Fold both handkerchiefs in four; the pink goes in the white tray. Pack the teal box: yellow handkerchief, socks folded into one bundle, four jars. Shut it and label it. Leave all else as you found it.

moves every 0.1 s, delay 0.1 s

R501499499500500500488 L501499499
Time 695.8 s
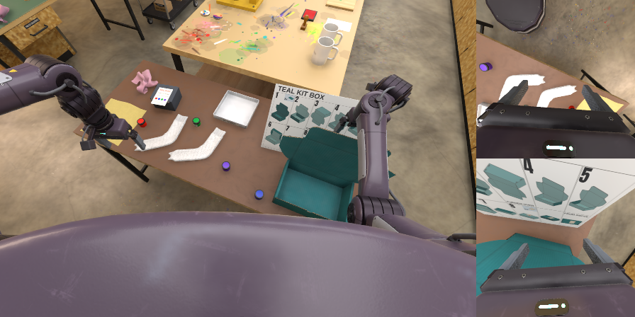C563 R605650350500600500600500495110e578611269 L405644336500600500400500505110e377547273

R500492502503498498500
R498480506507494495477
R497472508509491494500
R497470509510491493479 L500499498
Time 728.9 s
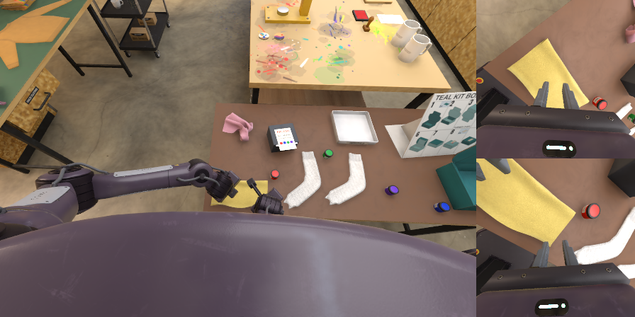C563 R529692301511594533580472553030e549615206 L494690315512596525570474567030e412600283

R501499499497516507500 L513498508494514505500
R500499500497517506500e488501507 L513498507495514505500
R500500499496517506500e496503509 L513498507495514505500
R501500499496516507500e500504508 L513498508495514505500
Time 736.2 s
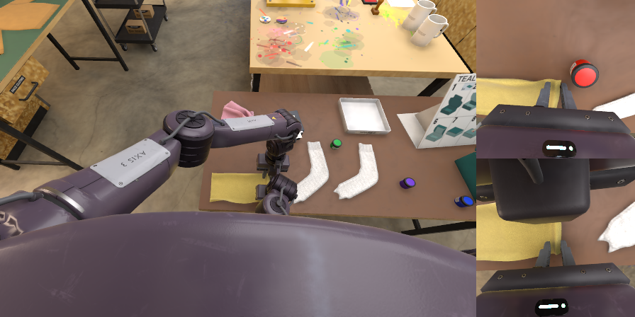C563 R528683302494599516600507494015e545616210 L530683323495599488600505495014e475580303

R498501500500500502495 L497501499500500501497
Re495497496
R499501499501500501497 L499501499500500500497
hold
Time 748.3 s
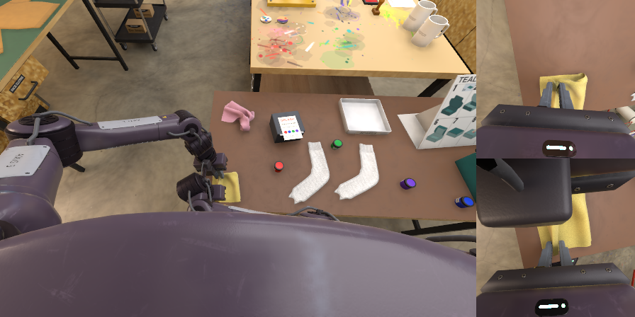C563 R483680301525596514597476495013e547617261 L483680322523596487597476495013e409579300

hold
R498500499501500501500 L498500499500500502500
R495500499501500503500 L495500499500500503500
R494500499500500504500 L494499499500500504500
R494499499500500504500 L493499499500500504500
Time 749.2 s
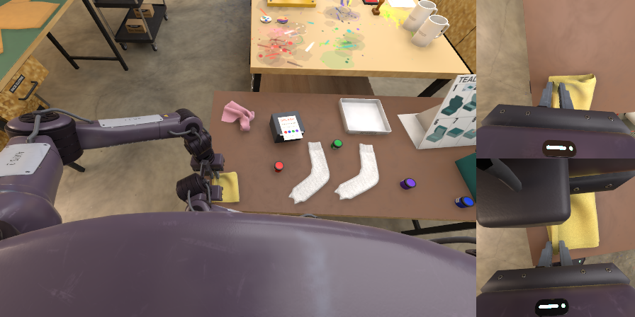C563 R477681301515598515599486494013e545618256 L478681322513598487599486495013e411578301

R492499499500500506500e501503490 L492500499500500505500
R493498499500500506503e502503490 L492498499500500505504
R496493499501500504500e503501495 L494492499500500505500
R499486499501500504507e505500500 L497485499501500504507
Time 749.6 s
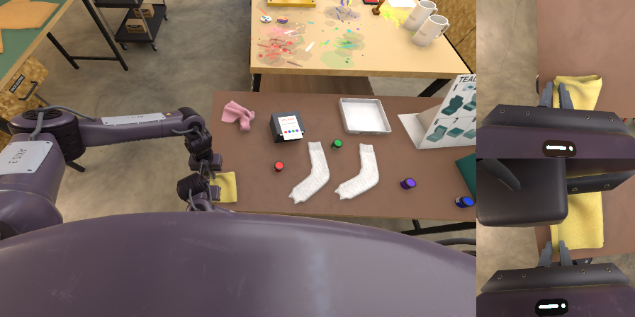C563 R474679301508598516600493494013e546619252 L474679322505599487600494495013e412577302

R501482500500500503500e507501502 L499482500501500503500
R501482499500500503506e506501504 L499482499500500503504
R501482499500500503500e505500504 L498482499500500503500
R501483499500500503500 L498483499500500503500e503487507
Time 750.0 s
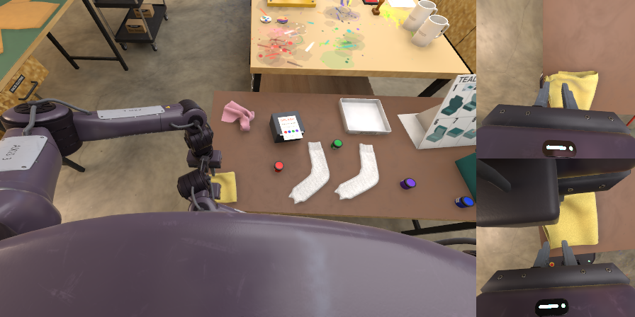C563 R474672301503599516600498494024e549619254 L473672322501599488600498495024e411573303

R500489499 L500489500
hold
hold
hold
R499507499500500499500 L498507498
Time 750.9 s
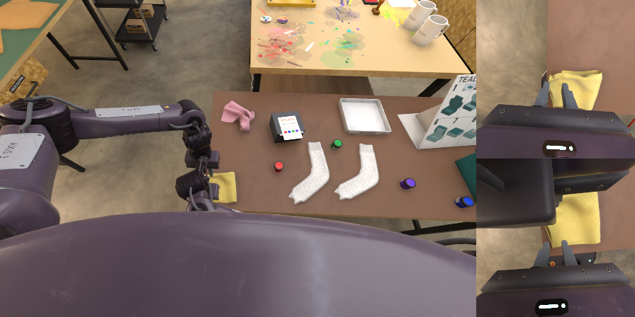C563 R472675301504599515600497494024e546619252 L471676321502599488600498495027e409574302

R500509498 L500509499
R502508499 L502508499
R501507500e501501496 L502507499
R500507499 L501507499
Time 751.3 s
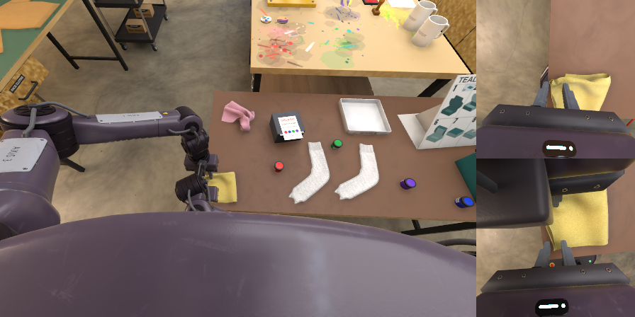C563 R472680300505599515600496494021e545619250 L470680321503599488600496495027e410575302

R501507499 L500507499
R501504499 L500504499500500500497
L500501499500500500509
hold
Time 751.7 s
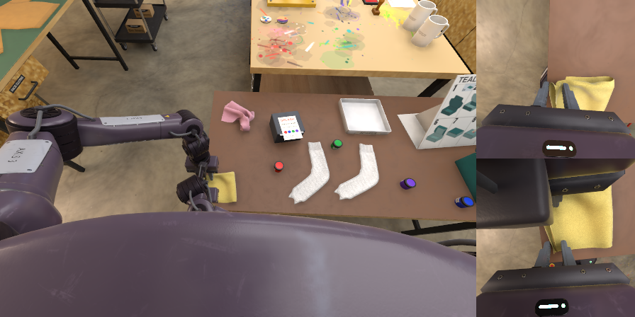C563 R472683300505599515600496494021e545619249 L470683321503599487600496495027e411576302

hold
hold
hold
hold
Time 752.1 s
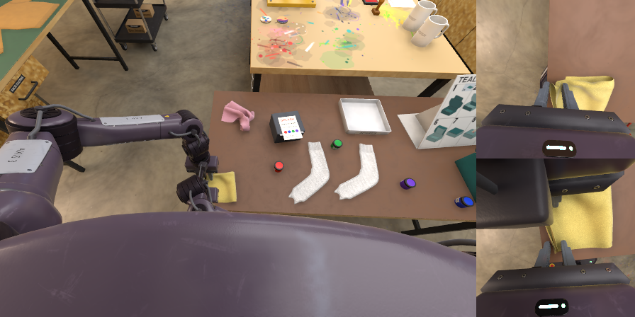C563 R472683301505599515600496494021e545620249 L470683321503599487600496495026e411576302

hold
R501500499500500500496 L501499499500500501494
hold
hold
hold
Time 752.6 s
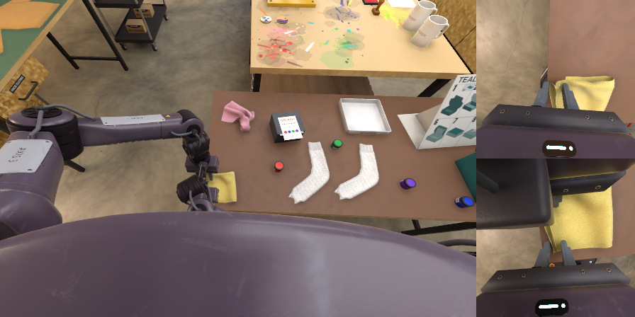C563 R472683300505599515600496494021e545619249 L470682321502599487600497495020e411576302

hold
hold
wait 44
R500499499501500501495 L501500499500500500495
R501499499
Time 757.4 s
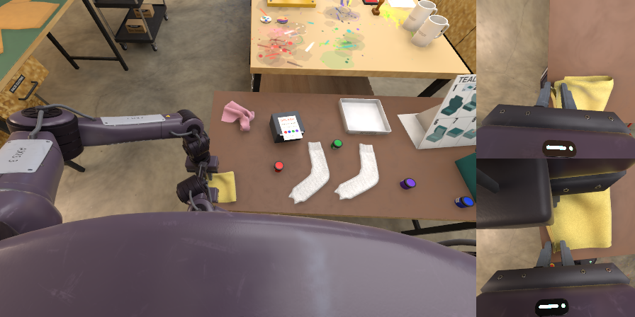C563 R472683300505599516600496494017e545620249 L470683321502599487600497495020e411576302

R502500499500500500491 L502500499501500500490
hold
R503500500500500500497 L503500499500500500495
R504500500 L503500499
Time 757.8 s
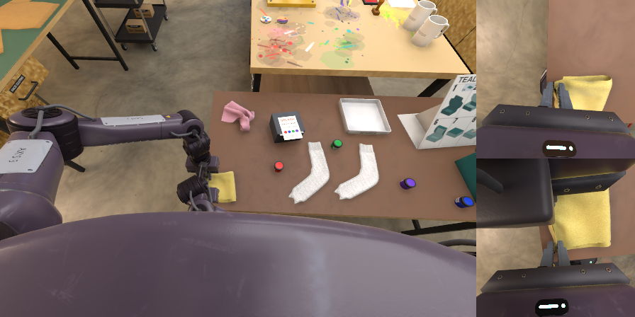C563 R472682301504599516600496494004e545620249 L471682321503599488600497494008e411577302

R504501499 L504500499
R503501499 L504500499
R503501499 L504500499
R503500499 L504500499
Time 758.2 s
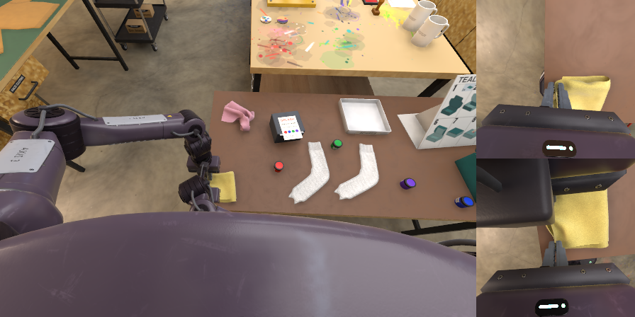C563 R473683301504599516600496494002e546620249 L472682321503599488600497495008e412577303

R503500499 L504500499
R503500499 L504500499
hold
R502500499 L502500499
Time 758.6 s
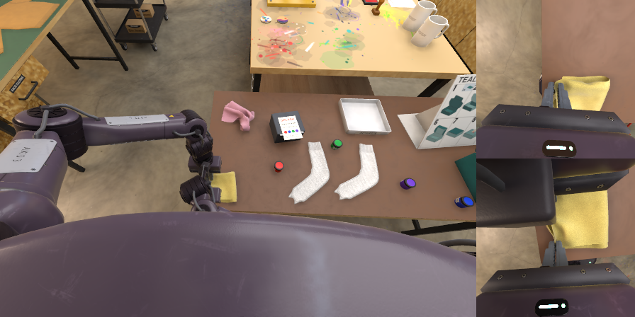C563 R474682300504599516600496494002e547620249 L473682321503599488600497495008e413577303

hold
hold
R504494499 L505494499
R507487499500500499500 L508487499500500499500
R508484499 L509484499500500499495
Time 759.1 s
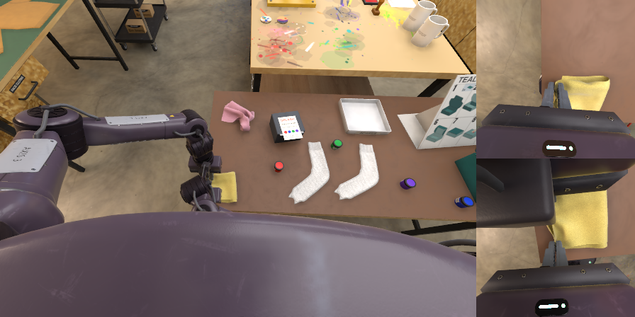C563 R475681300505599516600496494002e549620250 L474681321503599488600496494006e413576303

R507484500500500499500 L508484500500500499500
R509484500 L510484500
R511484500500500499500 L512484499500500499500
R513485499 L515484499
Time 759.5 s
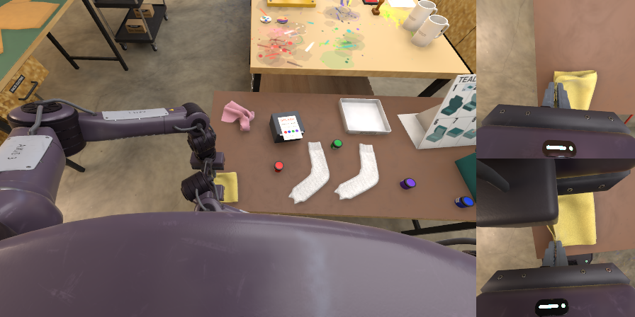C563 R478674300506599516600495495002e554619254 L478674321505599488600495495004e413574304

R514484499500500499500 L514485500
R514484500 L514485500
R513485500 L514485499500500499500
R514489499 L516488499
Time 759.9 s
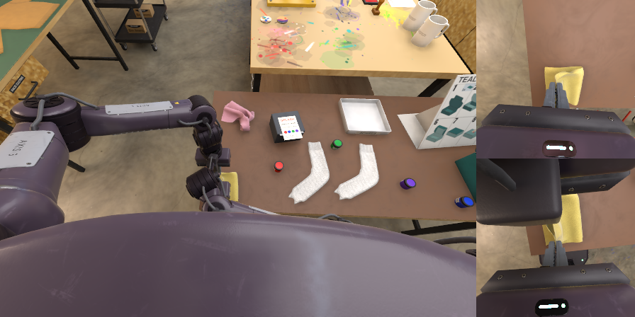C563 R484667301507598516600494495002e560619258 L484667321505599488600494494003e416572306

R516493499 L517493499500500500500
R518495499 L518495499500500501500e517497508
R518496499 L518495499500500501500e519492510
R517496499500500501500 L518495499500500501500e519490510
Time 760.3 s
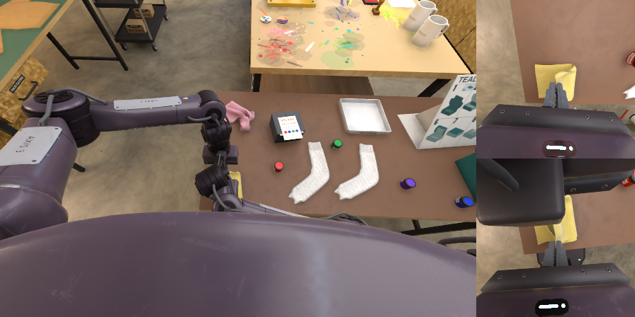C563 R491664301507598516600494495002e567618257 L491664321505599488600494495003e423571310

R516495499 L516495499e518493508
R510496499 L509497499
L503499499
hold
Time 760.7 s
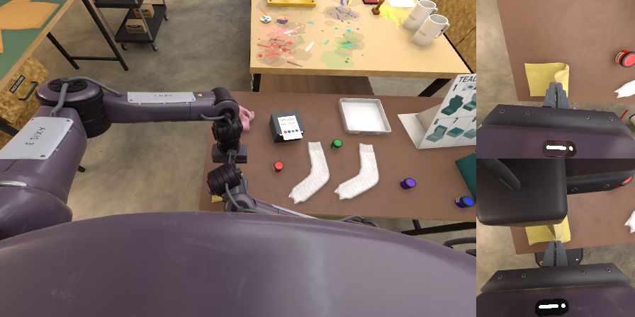C563 R496663301506599516600495495002e570618256 L496663321505599488600495495003e426569312

hold
R500500499
hold
R498501499500500499500 L498501499
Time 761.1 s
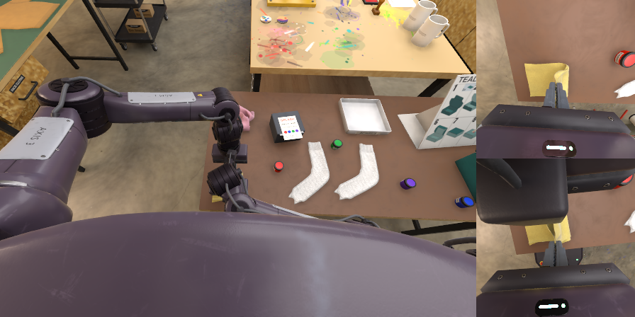C563 R496663301506599516600494495002e570618256 L496663321505599487600494495003e427569311

R492505499500500497500 L492504499500500498500
R488507500500500496500 L488507500500500496500
R486507500500500496500 L487508500500500495500
R486507499500500496500 L488508500500500495500
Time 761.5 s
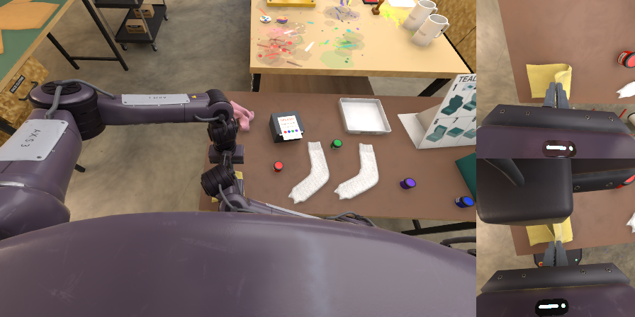C563 R492665301511598515599490495002e565618259 L492665322508599487599491495003e420570309

R488508499500500495500 L489507500500500495500
R490509499500500496500 L490508500500500496500
R491509500500500497500 L491510500500500497500
R492510499500500498500 L493511500500500497500
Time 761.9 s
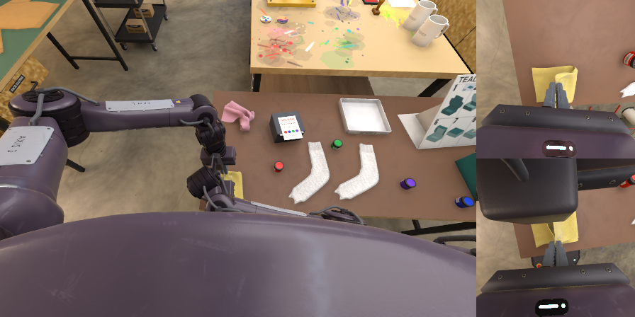C563 R487669301517597515598483495002e558617262 L488669322515598487599484494003e414571306

R493510499500500498500 L493510500
R494511499 L493510500500500498500
R493510499500500498500 L493510500500500497500
R494510499 L494510500
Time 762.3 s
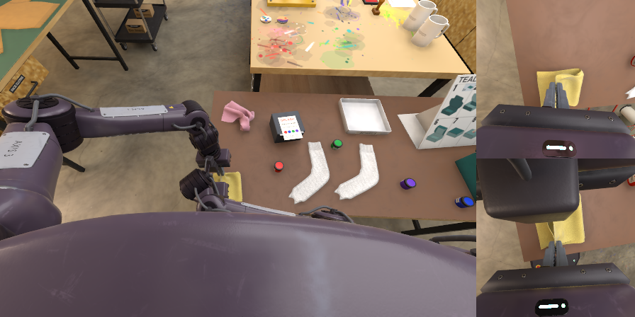C563 R484674301521597515598480494002e552617261 L484674322519597486598480494003e411573304

R495510499500500499500 L495510499501499499500
R497510499499500499500 L496510499501499499500
R497509499 L497509500500500499500
R498507499 L498507499
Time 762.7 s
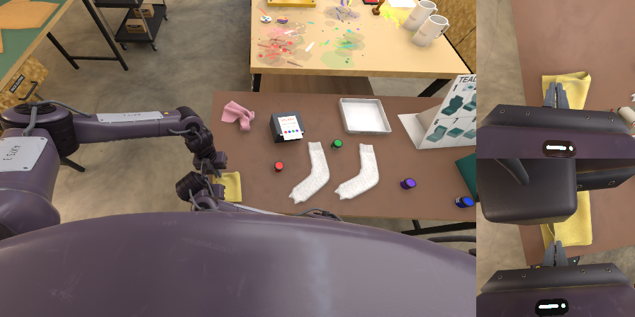C563 R482679301523596514597478495002e548617259 L482679322521597487597478495003e410575302

hold
hold
R501499499
hold
R500499499500500499516 L501499500500500500516
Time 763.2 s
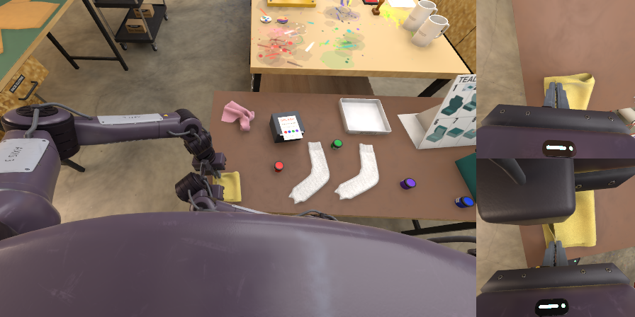C563 R481680301523596514597478495002e548618259 L481680322521597487597478495003e410575302

hold
R501498499
hold
L501499499
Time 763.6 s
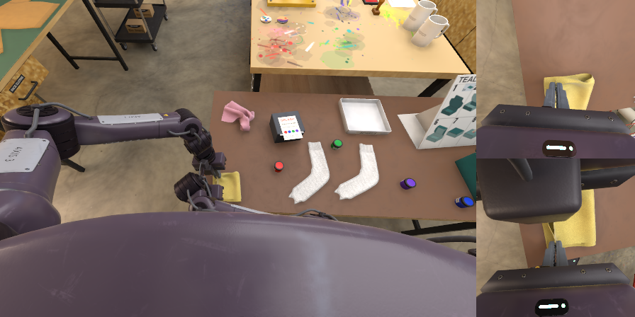C563 R481680301524596514597477495013e548617259 L481680323521597486597478495005e410575302

hold
hold
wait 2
R499494500501500502500 L499493499501500501500
R498488499501500504504 L497488499501500503504
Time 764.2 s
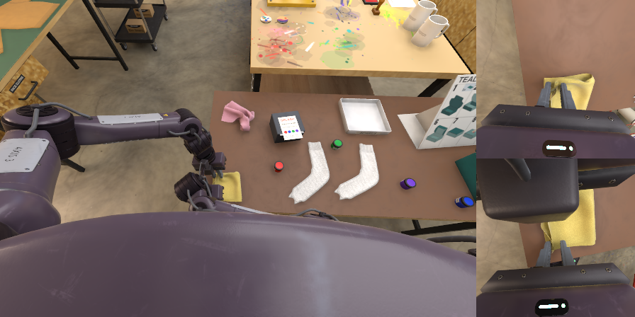C563 R481680301523596514597477495018e548617260 L481680322521597487597478495019e410575302

R498485499500500504500 L497485499500500504500
R499485499500500503507 L498485499500500504506
R503483499500500505500 L500483500500500505500
R507481499501500506510 L501481501500500506510
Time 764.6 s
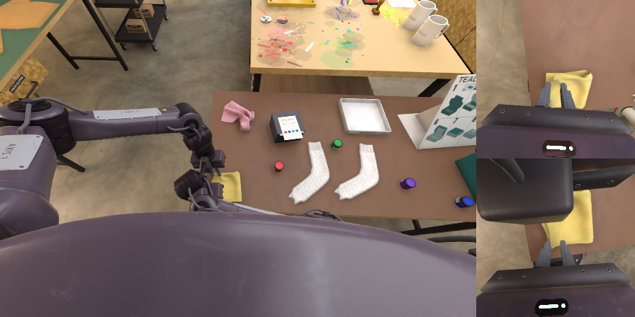C563 R480673301518597515598483495019e552618260 L480674323516598487599484495022e410572304

R508480499501500507500 L503479502500500507500
R508481499500500506500 L502481501500500507500
R505489499500500504500 L501488500
R502496499
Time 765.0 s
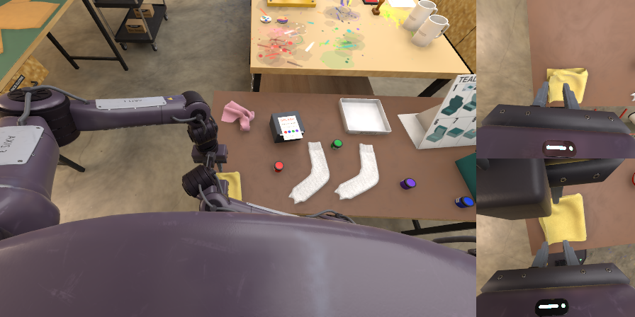C563 R482665301508598515600493495028e558618259 L480666324507599488600493495029e413568307

hold
hold
hold
hold
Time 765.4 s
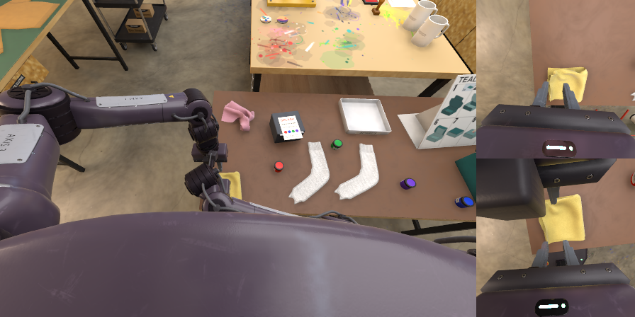C563 R483665301508598516600493495028e558618259 L480665324506599487600493495029e413568307

L502499499
L502500499
hold
hold
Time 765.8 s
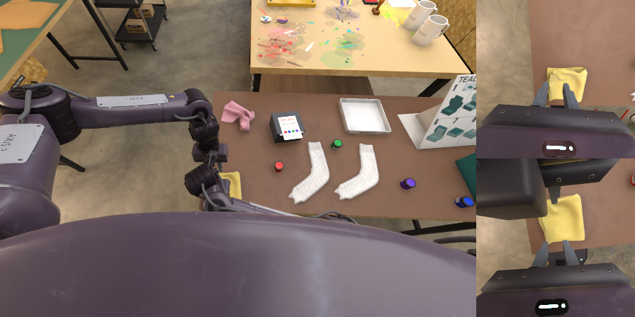C563 R483665301508598516600493495028e558618259 L480666324506599487600493495029e413568307

L501499499
hold
R504498500500499500500 L501498502501496501500
R510495502501497499500 L501495508501489501500
R514493504502495499500 L501494512501484501500
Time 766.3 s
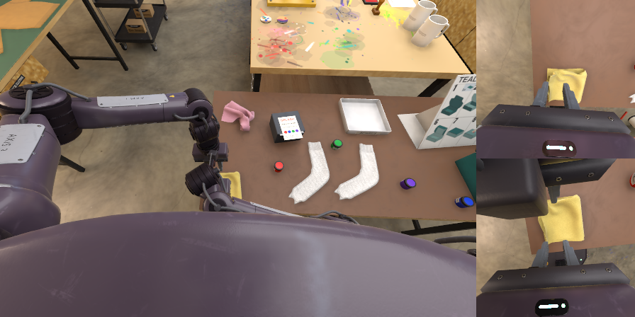C563 R485664302508598516600492497028e560618259 L481665325507599489600494502029e414568307

R516493505502494500500 L500494514502481501500
R516492506502494500500 L500494514502481502500
R516492505502494499500 L500494513502482502500
R516492505502495499503 L501494513502482501500
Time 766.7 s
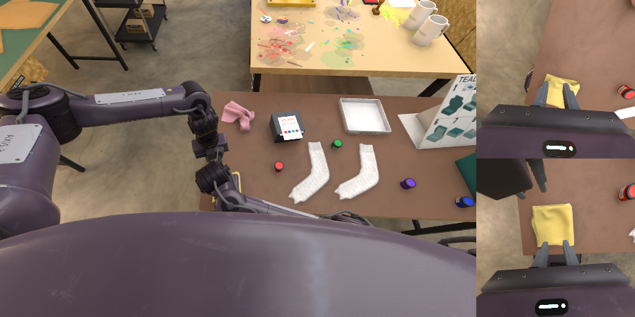C563 R491661304507598520600492506028e567618259 L480662332507600493595495530029e413568307

R515492505502495499500 L501494514501482501500
R515492504502494500500 L501493514501482501500
R516493505502494500500 L501494513502482501500e504497503
R516493505502495499504 L501494513502482502500
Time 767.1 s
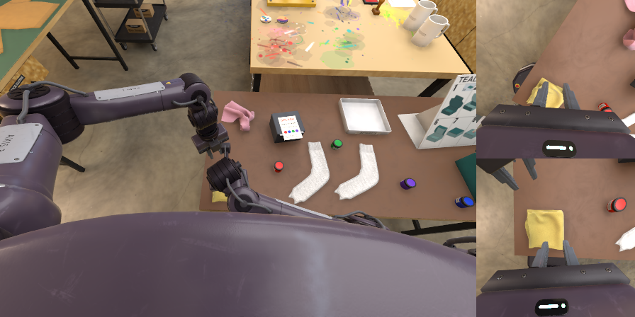C563 R498658307505597523599491514031e573617257 L480660338507600497583496555029e414568307

R515493504502495499500 L501493514502482502500
R515492504502494499500e511497498 L500494514502482501500
R515492504502494499500e511498497 L500494513502482501500
R515492505502495500500e510499494 L500494513501482501500e508495505
